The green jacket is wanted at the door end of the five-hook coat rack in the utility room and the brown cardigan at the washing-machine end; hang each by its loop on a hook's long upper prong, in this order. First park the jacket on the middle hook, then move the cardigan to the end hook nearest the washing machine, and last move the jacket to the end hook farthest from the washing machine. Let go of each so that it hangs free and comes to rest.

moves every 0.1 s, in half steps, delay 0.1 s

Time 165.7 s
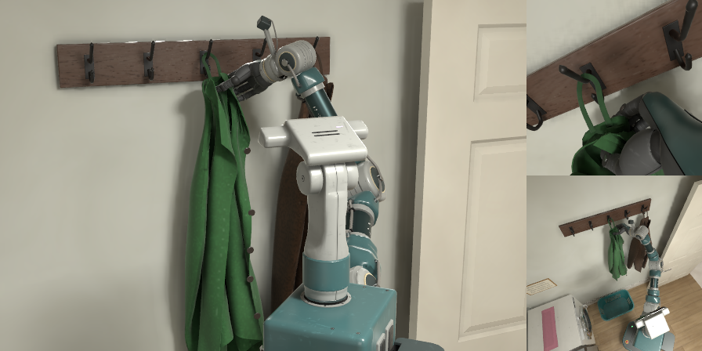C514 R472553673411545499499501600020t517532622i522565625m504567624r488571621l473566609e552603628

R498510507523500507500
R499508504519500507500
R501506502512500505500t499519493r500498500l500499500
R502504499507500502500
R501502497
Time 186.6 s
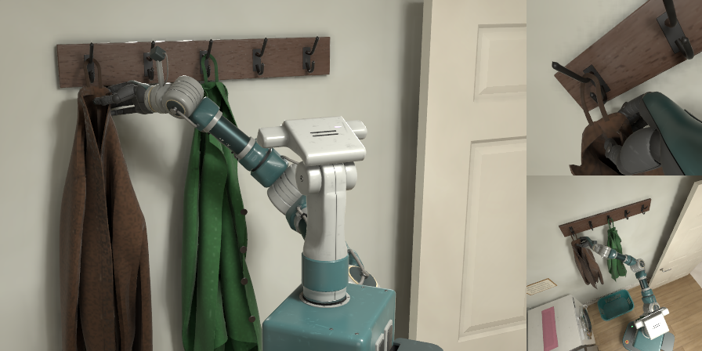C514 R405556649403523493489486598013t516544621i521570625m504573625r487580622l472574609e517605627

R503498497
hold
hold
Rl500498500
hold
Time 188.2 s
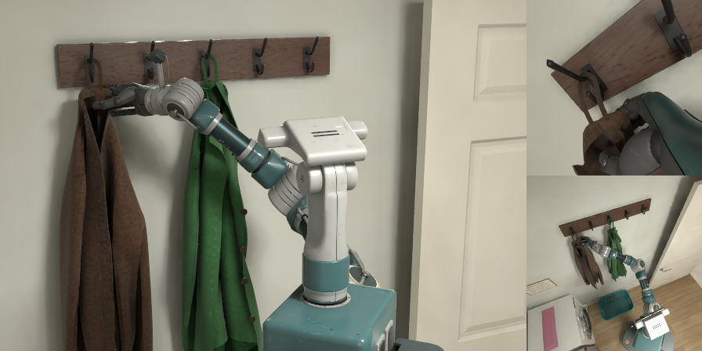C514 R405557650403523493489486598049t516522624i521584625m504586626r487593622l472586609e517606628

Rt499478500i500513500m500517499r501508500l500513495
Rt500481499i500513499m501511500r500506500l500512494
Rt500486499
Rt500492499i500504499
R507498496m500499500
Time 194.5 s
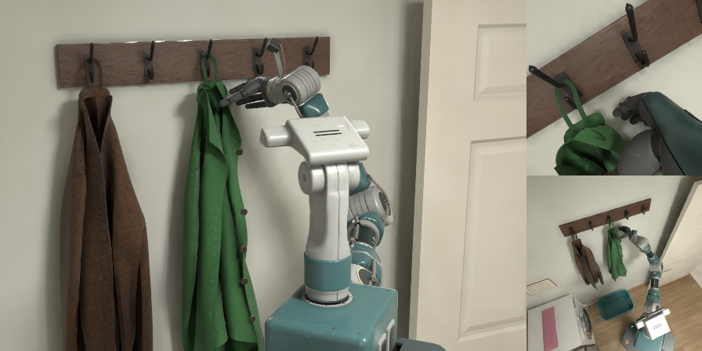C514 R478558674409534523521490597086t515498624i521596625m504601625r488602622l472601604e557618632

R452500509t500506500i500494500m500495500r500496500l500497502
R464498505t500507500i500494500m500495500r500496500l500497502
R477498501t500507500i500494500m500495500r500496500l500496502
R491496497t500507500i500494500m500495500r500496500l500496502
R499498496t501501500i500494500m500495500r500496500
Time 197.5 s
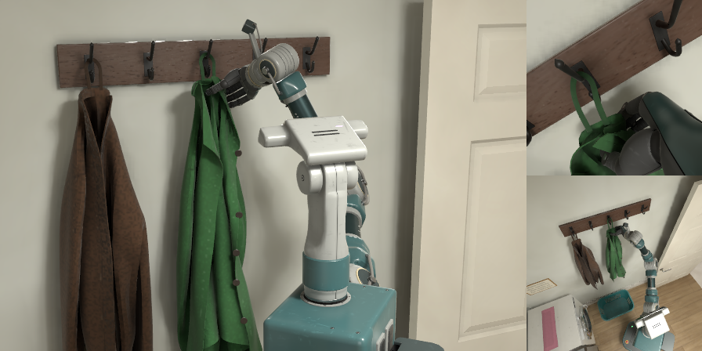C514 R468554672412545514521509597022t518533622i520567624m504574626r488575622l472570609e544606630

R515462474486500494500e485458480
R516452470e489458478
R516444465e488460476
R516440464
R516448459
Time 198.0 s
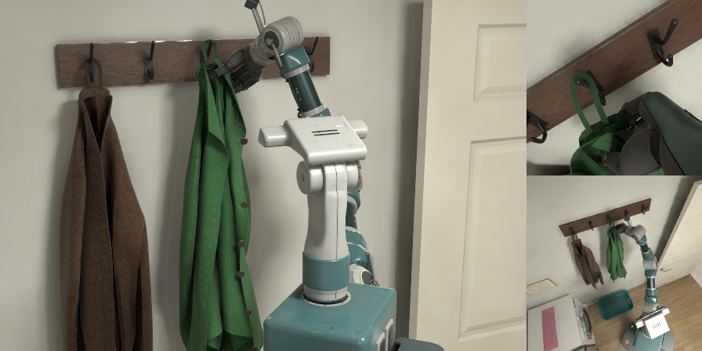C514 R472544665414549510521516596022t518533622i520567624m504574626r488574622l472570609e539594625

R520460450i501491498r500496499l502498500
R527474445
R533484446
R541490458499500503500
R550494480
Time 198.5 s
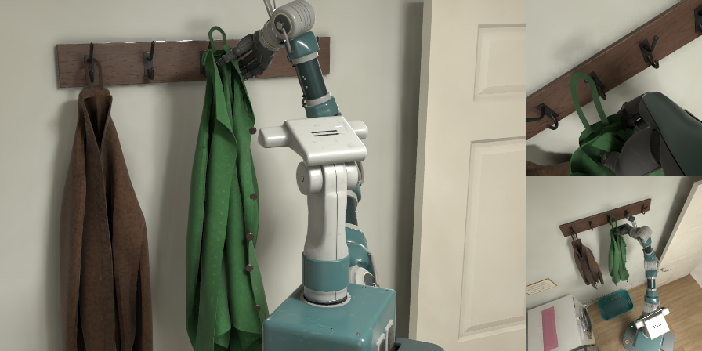C514 R477536654414549511521516596022t518533622i521567624m504574626r487574621l473570609e539588621

R563496501499498504500r500497500l500499500
R577498518499496504500
R591498528498496507500t501520492m500490497
R598498530498496507500
R601498529500496506500
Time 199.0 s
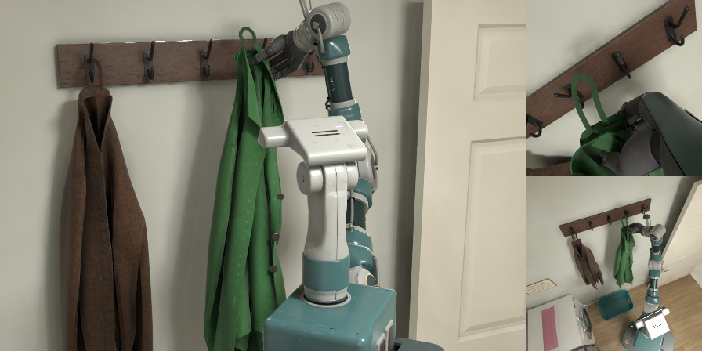C514 R497536657411545508518519596021t517533622i521567624m504572625r487573622l472569609e547591623

R601498529500496508500
R602498531499496509500
R600498531498496507500t503521491r501497499l501498500
R596500533498496507500
R591498534500496506500
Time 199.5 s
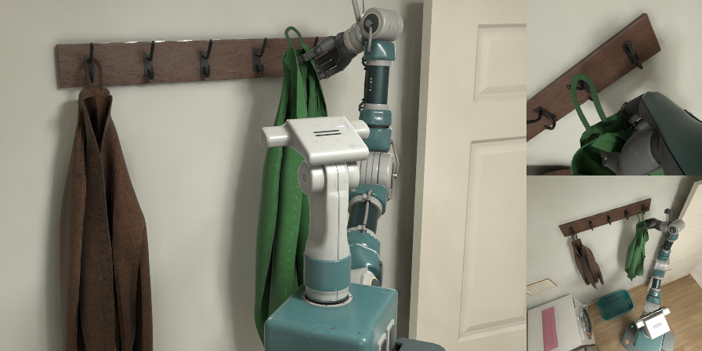C514 R523537667408540504514521597021t517533622i521567624m504572625r487573621l472569610e557594622

R577496537500498506500
R559494534
R541496529
R523496520
R507496508t504521491r500498500
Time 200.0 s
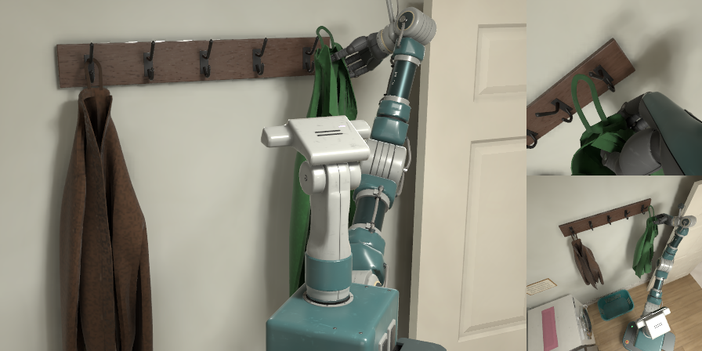C514 R541537677407537502511522597021t517533622i521567624m504571625r487573621l472569610e561587617

R499496498
hold
hold
R500498494
hold
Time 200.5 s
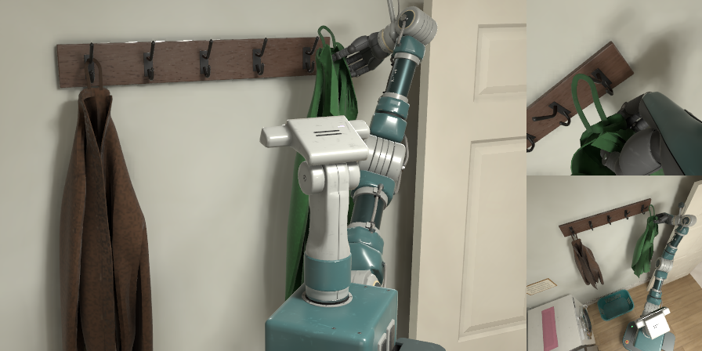C514 R541537679407537503511521597021t517534622i521567624m504571625r487573621l472569610e560585616

hold
R500500492t505521491
hold
hold
hold
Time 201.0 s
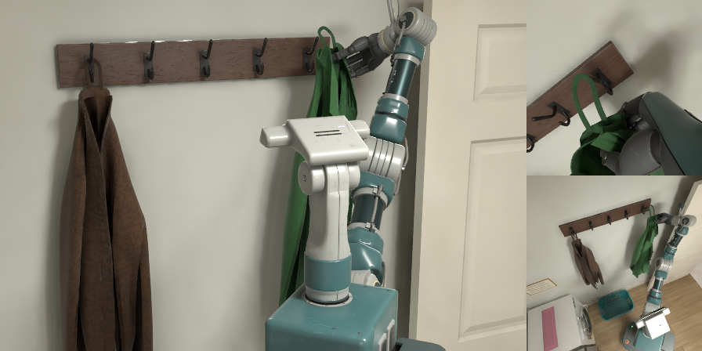C514 R541537679407537503512521597021t518534622i521567624m504571625r487573621l472569610e560586616

R495500504503500501500
R491504518505500503500
R487510533508500504500
R487512538508500504500
R486520536508500504500
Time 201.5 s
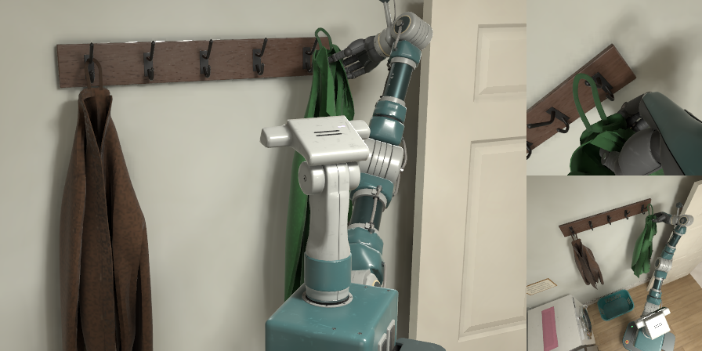C514 R539539685407536504511518598021t519534622i521568624m504571625r487573621l472568610e559587617

R488530527
R490538520503502503500t504521492r500498500l501498499
R490540514
R491540511505500503500
R494534508507500502500l501500500
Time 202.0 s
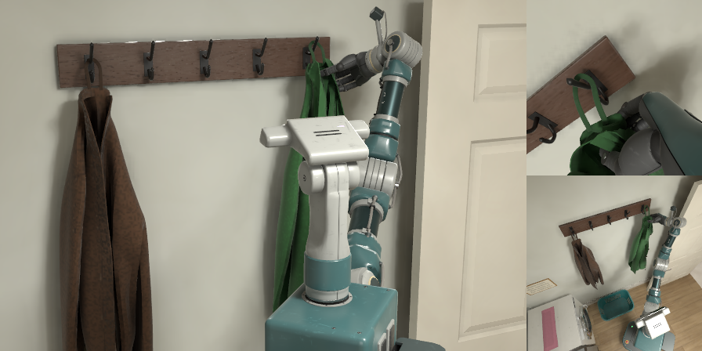C514 R535548693406534506512515598021t519533622i521568624m504571625r487573621l473568609e559598624

R495526506512500505500
R495518506519500509500
R496514508522500510500
R497512509521500508500
R498510507517500507500
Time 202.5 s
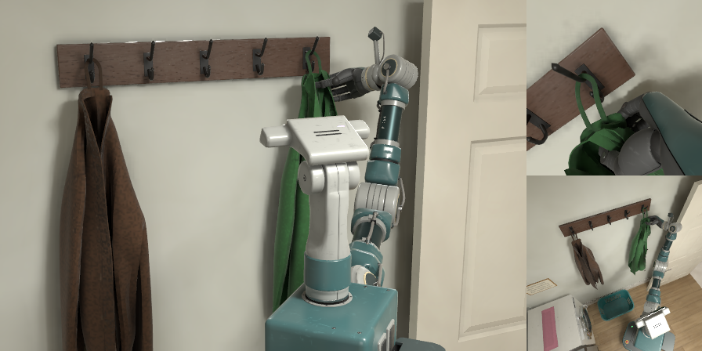C514 R533555697404528510511501599020t520534622i521568624m504569624r487571621l473568609e562614629

R499508503512500505500
hold
Rt501521491i500490498m499494498r501498500l499499500
hold
hold
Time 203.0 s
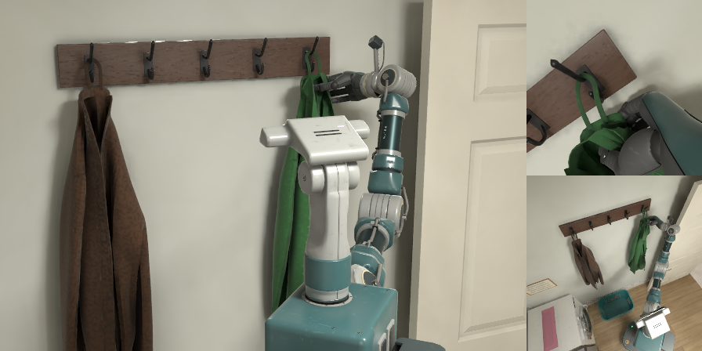C514 R533556699404525512511494599020t520534622i521568624m504570624r487572621l473567609e565620630

R501504496t501510496i500495499m500496499r500499500
R499506496t501500500i500499500m500499500r499500500l501501500
R499506498t500499500i500501500m500501500r500501500l501502500
R501508497t500499500i500501500m500502500r500502500l500503500
R501508497t500498500i500501500m500502500r500502500l500503500
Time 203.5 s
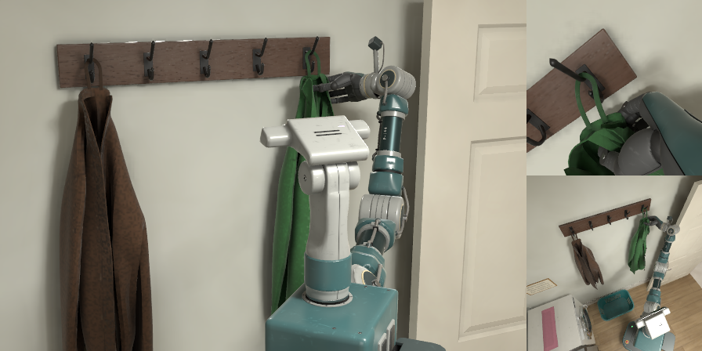C514 R532556699404524512511494599024t521532622i521571625m505571625r487573621l473568609e565620630

R499508498t500497500i500502500m500502500r500503500l500503500
Rt498487501i500509500m500509500r500508500l500511500
R501506497t496480502i500516500m499514500r500514500l500515500
Rt495475502i500521500m499520500r500518500l500516500
R503502497t497478501i500518500m499518500r500517500l500514498
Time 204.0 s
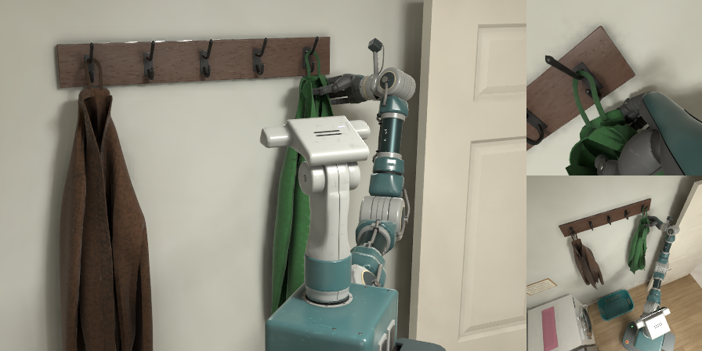C514 R533558699404524512511494599054t518516624i521585625m504585625r487586622l473583609e565621630

R513500496t499484501i500513500m500516500r500516500l500512496
R525500494t499485499i500508500m500512500r500508500l500513494
R539500490t499489498r500506500
R553500488i500503499l499507496
R559500481
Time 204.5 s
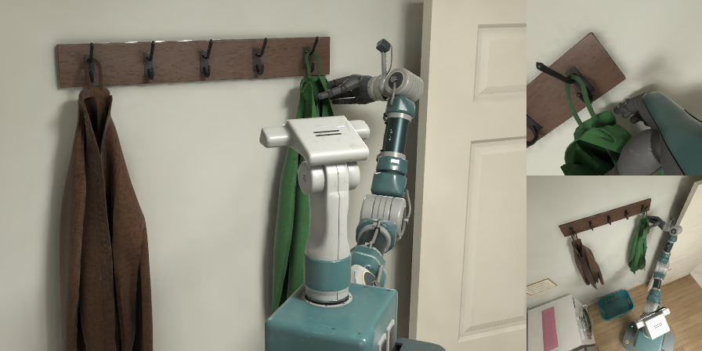C514 R539558699404525512511495599096t515490623i521604625m504606625r487605622l472603603e566621630

R559504475r500501500
R551510463t500499500i500503499
R541516449
R533520433
R528524424500498500500
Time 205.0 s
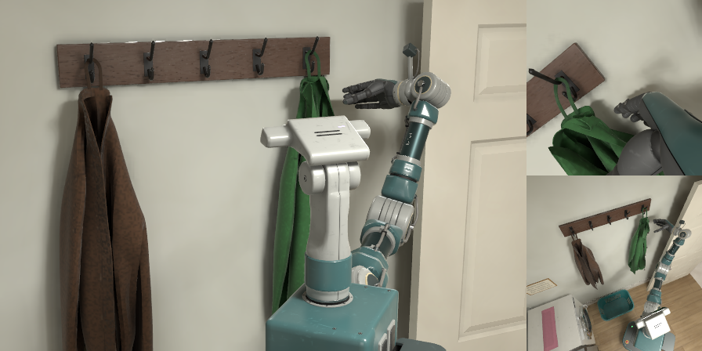C514 R553561690404524513512495599096t515487623i521604625m504607625r487607622l472602604e569623629

R527524425
R522522430
R517518442
R513516454
R508510466
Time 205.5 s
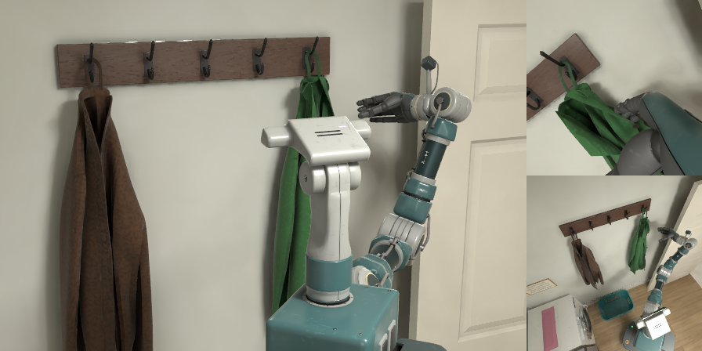C514 R559566673404524512511495599096t515487623i521605625m504607625r487607622l472602604e575633627

R505506475
R502502487
hold
hold
R497500497
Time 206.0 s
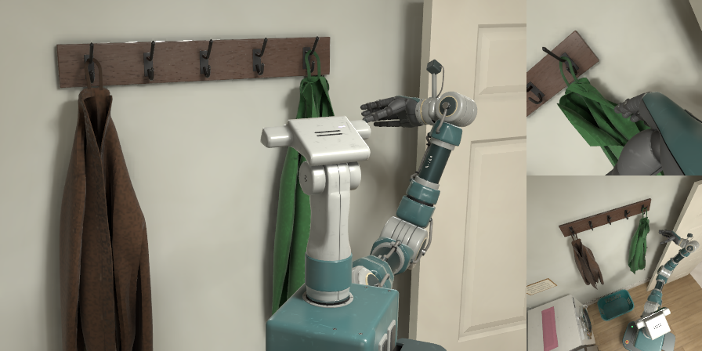C514 R561568669404524512511495599096t515487623i521605625m504607625r487607622l472602603e576635627

hold
hold
hold
hold
hold
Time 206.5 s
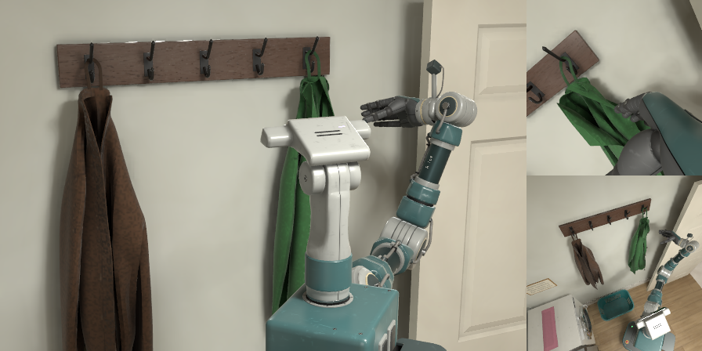C514 R561568669404524512511495599096t515487623i521605625m504607625r487607622l472602603e576635627

hold
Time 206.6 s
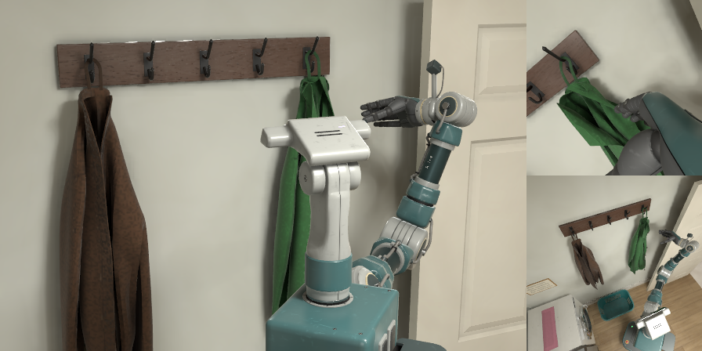C514 R561568669404524512511495599096t515487623i521605625m504607625r487607622l472603603e576635627

hold
hold
hold
hold
hold
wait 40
done
